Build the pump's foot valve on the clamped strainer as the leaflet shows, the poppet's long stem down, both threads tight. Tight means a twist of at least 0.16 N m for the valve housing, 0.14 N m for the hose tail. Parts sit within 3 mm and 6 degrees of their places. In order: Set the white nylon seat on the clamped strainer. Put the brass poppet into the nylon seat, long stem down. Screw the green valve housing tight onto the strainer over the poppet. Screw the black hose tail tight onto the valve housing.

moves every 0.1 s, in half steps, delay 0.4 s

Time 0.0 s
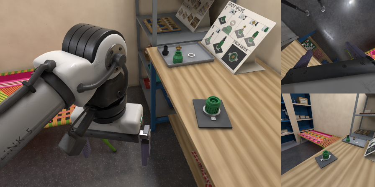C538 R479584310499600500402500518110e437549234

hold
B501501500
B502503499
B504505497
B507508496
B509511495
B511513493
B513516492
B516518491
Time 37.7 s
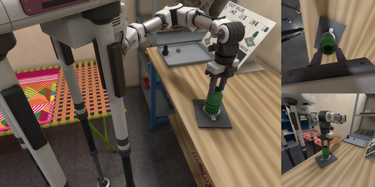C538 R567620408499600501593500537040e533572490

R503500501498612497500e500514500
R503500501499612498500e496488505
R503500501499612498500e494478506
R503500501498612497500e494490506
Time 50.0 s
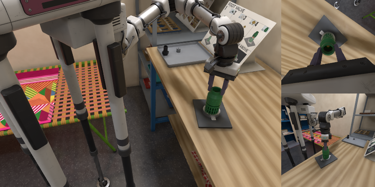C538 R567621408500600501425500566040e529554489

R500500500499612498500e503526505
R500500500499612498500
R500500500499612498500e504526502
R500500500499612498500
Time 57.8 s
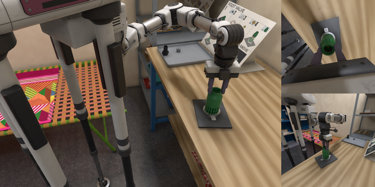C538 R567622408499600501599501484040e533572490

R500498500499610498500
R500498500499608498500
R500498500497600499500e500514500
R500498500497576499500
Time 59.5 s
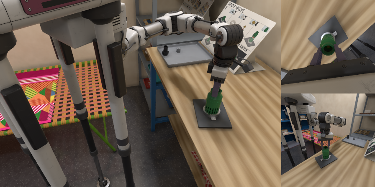C538 R567622408500600501452501412041e534579490

hold
R497472511500496500500e487448510
R492448526500488500490e475426520
R484454563500468500500e447454548
R475478599500450500500
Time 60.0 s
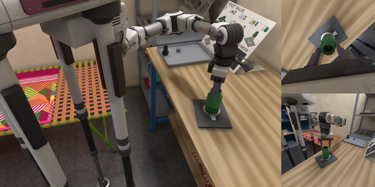C538 R567621408500600500452500412053e534579490

R472496617500442500500
R469506621501440502500e394506572
R469508621501440502500e387506565
R469510621501440502500e386506554
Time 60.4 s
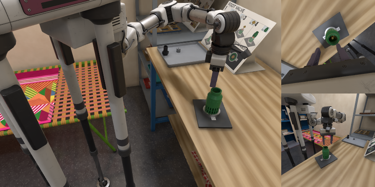C538 R564613417500600500467500406053e528570496

R469510621501440502500e385510545
R469510621501440502500e386512535
R469510621502442499500e389510524
R469510621502442499500e395510516
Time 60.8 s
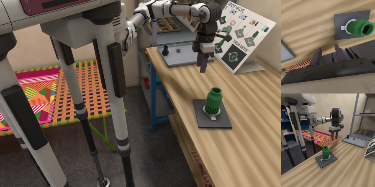C538 R557614444500600500512500401043e505571512

R469508621500440500500e400506508
R470510622501440502500e409504503
R470510622501440502500e420508499
R472508621500440500500e430506495
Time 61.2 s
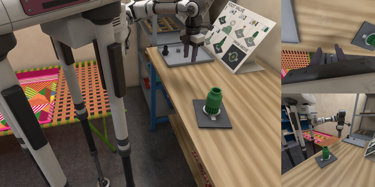C538 R550617470500600500554500416043e480574520

R471510620502440499500e438502493
R469510621502440499500e451502492
R469508621500440500500e461504493
R470508618500442500500e471502494
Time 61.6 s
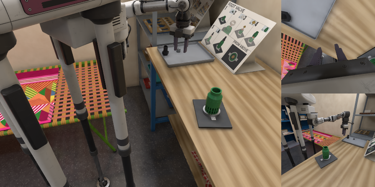C538 R543619496500600500585500448043e460576521

R474512609501448502500e484502496
R477516598503454501500e489502497
R481524578502462499500
R487532557502472499500
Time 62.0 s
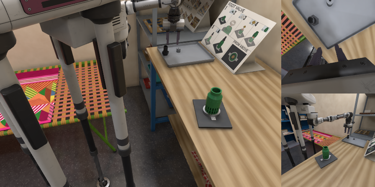C538 R536621522500600499600500491043e448577519

R494540529500484500500
R500536512
R501522502
hold
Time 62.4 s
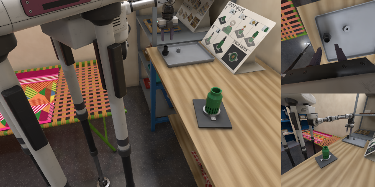C538 R531625542500600500597500523043e445578518

R500500500
hold
R500502500
R498514497
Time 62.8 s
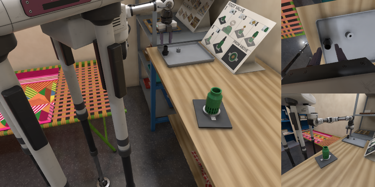C538 R530631544500600500596500528043e445582518

R499526494
R500532496e497508499
R499532498e496508498
R500528500
R500524500
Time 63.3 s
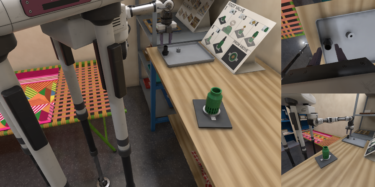C538 R530633544500600500596500528043e444583518

R500522500
R500512500
R500506500
hold
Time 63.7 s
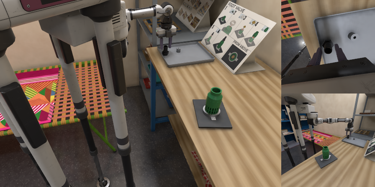C538 R530640543500600500596500528043e444585518

hold
R500500500500500500460
R500500500500500500460
R500500500500500500460
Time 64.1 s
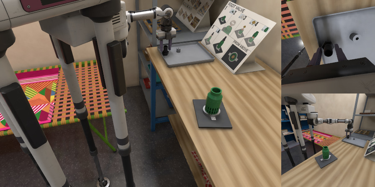C538 R530642544500600500596500528043e444587518

R500500500500500500460
hold
hold
hold
hold
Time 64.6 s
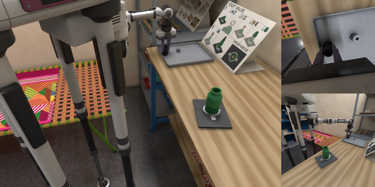C538 R530642544500600500596500528025e444587518

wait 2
R501468495500498500500
R504438484500492500500
R512428449500474500500
R521436413500458500500e507466503
R529452392498448501500e517470506
R532468381498442501500e525484506
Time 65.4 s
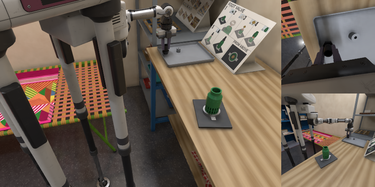C538 R530638543500600500596500529024e444586518

R531474377498440501500e535484507
R529476376498438501500e542480508
R530476375497438499500e551476507
R531476377497440499500e566474505
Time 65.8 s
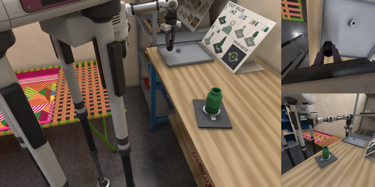C538 R536625524500600501581499558024e445579518

R531474377497440502500e576468503
R531474377498438501500e583462499
R531476377497438499500e588456492
R532476378497440499500
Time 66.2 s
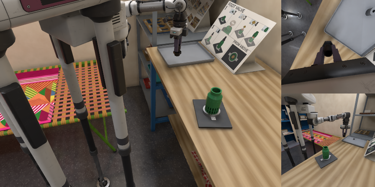C538 R542620497500600501547499588024e454575520

R532474378498440501500
R531474377498438501500
R531474377498438501500e603442458
R531474379498438501500e599440448
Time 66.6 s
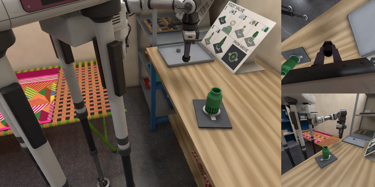C538 R549614471500600501504499600024e472567520

R532474381499438498500e601456440
R532476381499440498500e605482438
R530478389498444501500e596488434
R527484400498450501500e586502437
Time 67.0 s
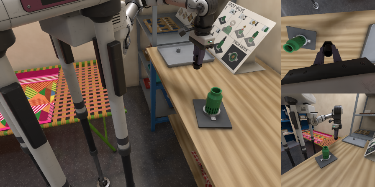C538 R557609445499600501460499591024e494555513

R523496417499458498500e570506445
R518508433499466498500
R510522459500478500500
R503530482500490500500
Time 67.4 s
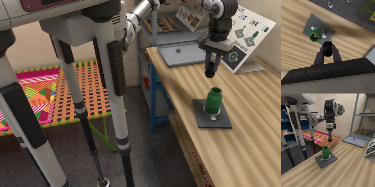C538 R563604420499600501425499566024e516548499

R502522496
hold
R500500500
hold
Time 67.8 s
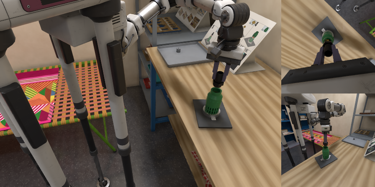C538 R567607407500600501413499549024e528549489

hold
R499504503
R499508503497500499500
R499510503
R499510503
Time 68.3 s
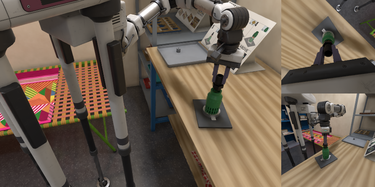C538 R567608407500600501412500548024e529550489

R500510500
R500510500
R500508500
R500506500
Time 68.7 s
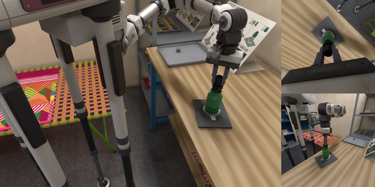C538 R567610408500600500412500548024e528551490

R500504500
hold
R501504502500500500500
hold
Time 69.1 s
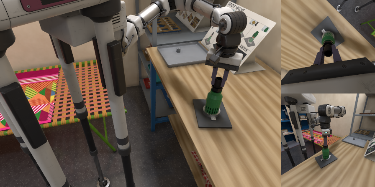C538 R567612408500600500412500548024e529552490

R501504502500504500500
R501504502500530500500
R499504503500558500500e503518505
R499504503499586498500
R499502503499604498500e507530503
R501502502499610498500
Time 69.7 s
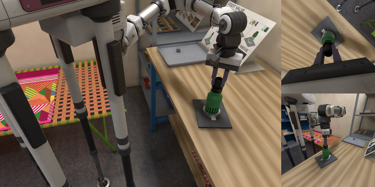C538 R567612408500600500413500549024e529552490

R501502502499612498500e506534506
R501500502499614498500
R501500502498614497500e503530505
R501500502498612497500
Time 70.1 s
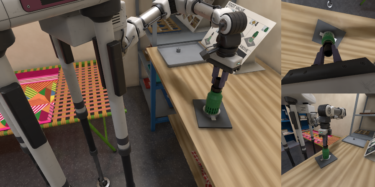C538 R567612408500600500455500589024e530557490

R501500502498612497500e502526503
R501500502499612498500
R501500502499612498500e502526503
R501500502497612499500e499516505
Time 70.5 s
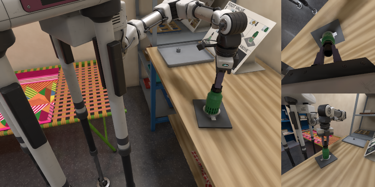C538 R567612408499600501536500593024e532564490

R501500502497610499500e494492506
R501500502499610498500e496494505
R501500502499612498500
R501500502499612498500e499512503
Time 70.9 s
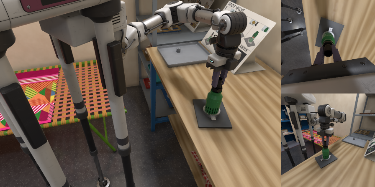C538 R567612408500600501593500536024e534569490

R501500502499612498500e493482504
R501500502497612499500e495490503
R501500502497612499500
R501500502499612498500e501514502
